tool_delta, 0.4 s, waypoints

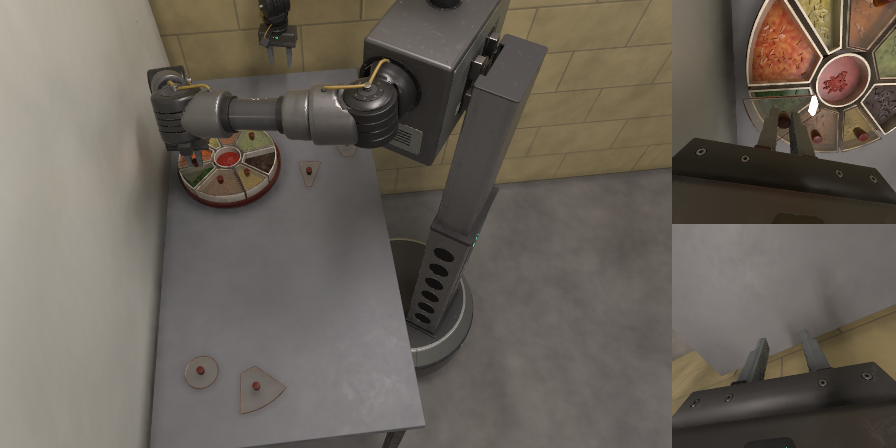R -180 1131 1348, 0 100 0, -99 0 12, 44. L -399 1151 954, 0 100 0, 100 0 4, 16. Base. Camera 1257, 0 84 54, 100 0 0

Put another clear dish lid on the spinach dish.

R501500500 L500498511501500500484 B500500500
